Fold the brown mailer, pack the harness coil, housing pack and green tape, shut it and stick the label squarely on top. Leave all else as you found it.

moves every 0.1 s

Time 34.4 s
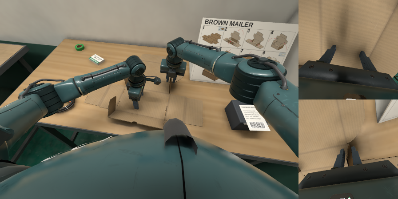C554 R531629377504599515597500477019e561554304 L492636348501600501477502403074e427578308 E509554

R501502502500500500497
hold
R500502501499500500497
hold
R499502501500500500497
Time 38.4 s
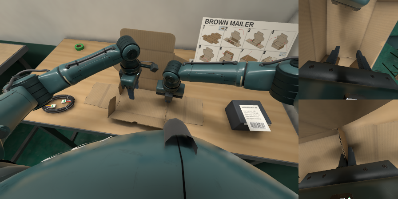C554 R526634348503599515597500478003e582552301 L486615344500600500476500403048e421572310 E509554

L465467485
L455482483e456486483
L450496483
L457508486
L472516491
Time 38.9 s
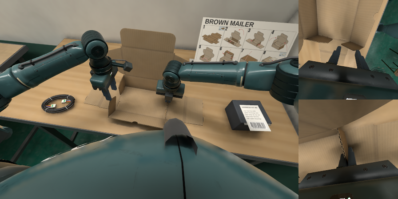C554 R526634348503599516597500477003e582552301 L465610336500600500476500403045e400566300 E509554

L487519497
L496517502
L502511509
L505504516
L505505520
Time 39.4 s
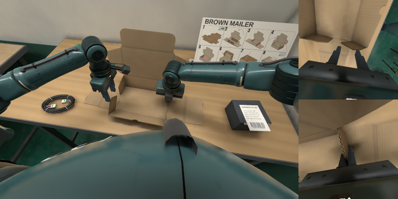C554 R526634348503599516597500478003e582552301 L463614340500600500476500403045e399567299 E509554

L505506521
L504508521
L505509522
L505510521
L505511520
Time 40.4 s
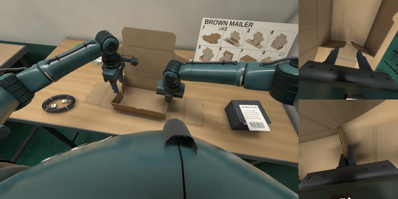C554 R526634348503599515597500477003e582552302 L470618355501600500477501403055e411568307 E509554

L514521499500500501506
L511520499
L507518497
L502517497
hold
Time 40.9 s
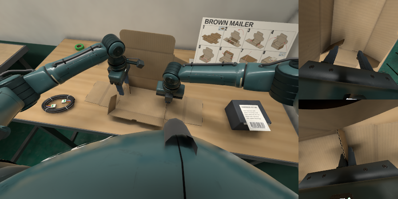C554 R526635348504599516597500478003e582552301 L475620354502600504476504403060e413570308 E509554

hold
hold
R500500501499500500519
hold
hold
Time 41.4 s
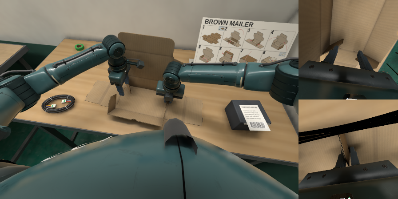C554 R526634348503599516597500478019e582552301 L475620354502600504476504403060e413570308 E509554

R500501501
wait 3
R500501501
R500497501
R500489502
R500478503
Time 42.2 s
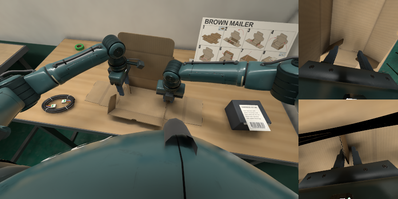C554 R526632348504599516597500478022e582551302 L475620354502600504476504403060e414570308 E509554

R500466503499501500500e506479502
R503460502e509475501
R507459501500500500500e513474499
R517467496501500500478
R532479490501500499500
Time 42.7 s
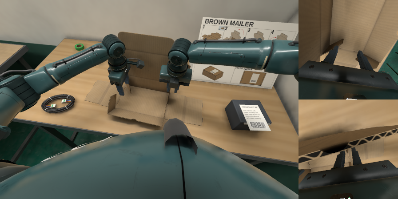C554 R529613347503599516597500477017e589539301 L476620354502600504476504403060e414570308 E509554

R544491485501500499500
R551500481501500499500
R553507480499500500500e546497469
R552516481495500501500e537501471
R548525483491500502500e528507475
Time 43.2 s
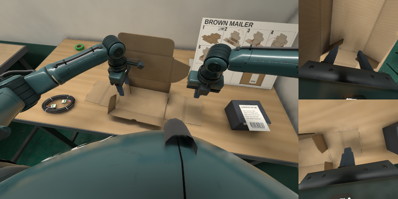C554 R555614337503599516597500477000e611538288 L475621354502600504476504403060e414571307 E509554

R544534484488500502500e521513479
R536537488489500502500e512517486
R523538493492500502500e504515494
R512535496496501501500e498514500
R504529499498500500500e496515501
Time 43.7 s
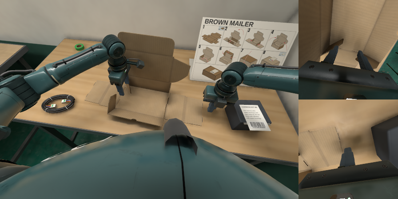C554 R571631331500600500597500477000e616544281 L475620354502600504476504403060e413570308 E509554

R501522501e495513502
R499515502500500500500e496506503
R499509501e498502502
Re499501501
hold
hold
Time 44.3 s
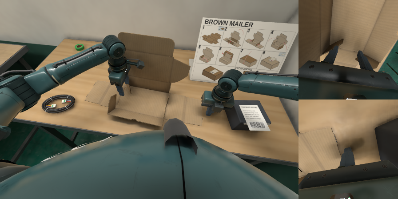C554 R571637331500600500597500477000e615547282 L475620354502600504476504403060e414570308 E509554

R494504505499501500500
R489503508
R485503509500501501500
R486503507
R490502504
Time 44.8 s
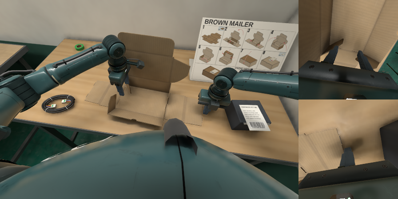C554 R568637333501600500597499475000e612548285 L475620354502600504476504403060e414570308 E509554

R493500502
R496496502
R495492502500499502500
R494486503502500507500
R492481503503500514500
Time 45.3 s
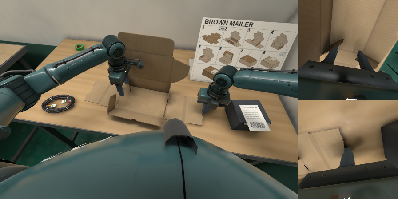C554 R566634333497600500597503476000e614547284 L475620354502600504476504403061e413570307 E509554

R490477504504500518500
R486476505505500519500 L498513497
R478478507506500520500
R470482509505500520500
R465492510505500520500
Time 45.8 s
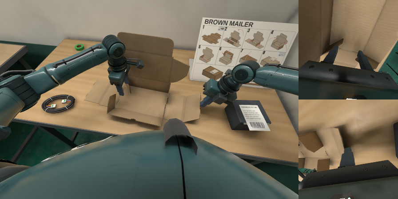C554 R559623335466594509591535477000e621547275 L475620354501600504477504403061e413570308 E509554

R467503509505500520500
R479516506505500519500e499522493
R491526503504500517510e499525490
R497529502502500510506
R498524501501500504514
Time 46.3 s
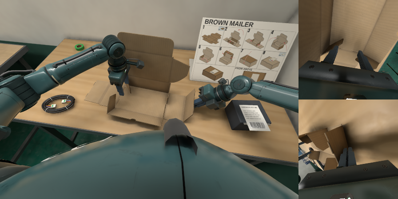C554 R550631337441579515577561480002e620558272 L475620354501600504476504403061e413570307 E509554

R496508502
R494493502500500500519
R489480503
R485474505500499500515
R480474506500499501500
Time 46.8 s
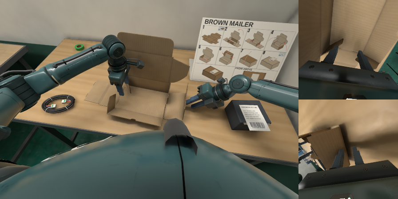C554 R547627338440579515576562481033e620557273 L475620354502600504476504403061e413570307 E509554

R476476507500500502515
R472482508500500503500e492495513
R469488508501500505513e489499514
R468492509501500505500
R469493508500500503511
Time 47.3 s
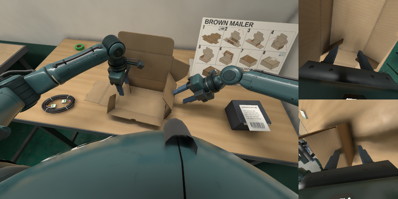C554 R533618342435574516572567482058e616556278 L475620354502600504476504403061e413570307 E509554

R470493508500500499500
R473495508499500495500
R479500506497499489500
R487504504496499484494
R491506504495500481500e473478526
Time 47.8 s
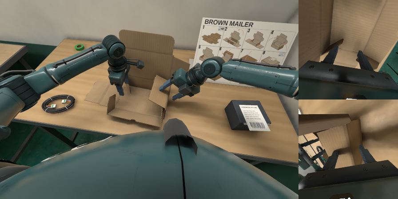C554 R522616344445582514580557480062e606552289 L475620354502600504476504403061e414570307 E509554

R492508503495500480500
R494510503495500481500
R496512502495500482500
R499510502497500487500
hold
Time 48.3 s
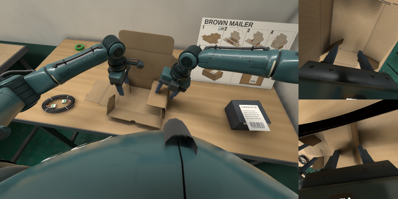C554 R519618345471595508592530477060e592544299 L475620354501600504476505403061e414570308 E509554

hold
hold
R500507501
L498513497495500501508
L497513495494500502500
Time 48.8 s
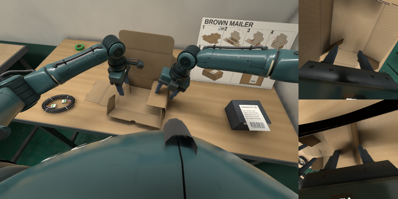C554 R519619345471596508593530477060e592544299 L475620354502600504476504403064e413570308 E509554

L496513494492500502514
L495512494491499503500
L494512494491499503509
L494512493490499504500
L493512494490499504510
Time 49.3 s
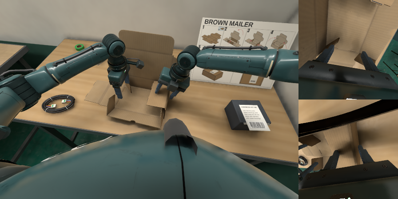C554 R519619346472596508593529477060e592544299 L475620352500600497476497403084e414570308 E509554

L494512493490500504500
L493513493490499503510
L493513492490499504500
L493513493490499504510
L493512492489499504500
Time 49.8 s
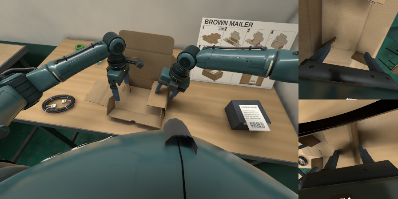C554 R519619346472596508593529477060e592544300 L474618349498599490475489404108e415570309 E509554

L493513493489499504500
L494513494490499504500
hold
L496515495492499503500
hold
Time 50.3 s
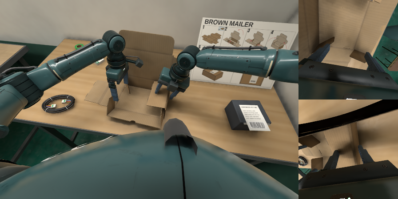C554 R519619345472596508593529477060e592544299 L473618348497599485476485404109e416569309 E509554

hold
R501503501500500503500
R502501500501500508503
R505497499503501516500
R508493499505501522500
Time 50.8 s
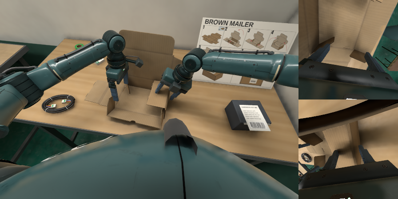C554 R519618345460591510588541478064e598547296 L473618348497599485476485404109e416569309 E509554

R515494498505500523500e539518469
R521497497505500520486
R529503495503500513500
R536508492501500505476
R540511491500500499500
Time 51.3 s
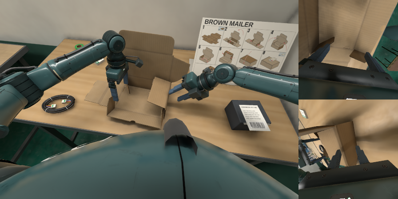C554 R532618342436576516573566481041e615555280 L473618348497599485476485404109e416569309 E509554

R540511490499500496481
R536509487498501494500e517491482
R528505481499501492500
R514498472500502489500
R500492462501503486500
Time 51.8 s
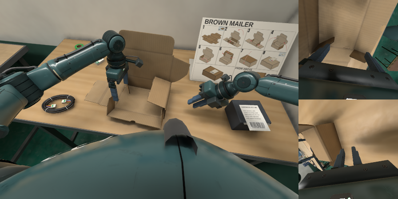C554 R548620332446583517580556480022e624550270 L473618348497599485477485404109e415569309 E509554

R490487456502503484500
R484485458502503484500
R476484470501503483500
R467485483500503482500
R459486498499502482500
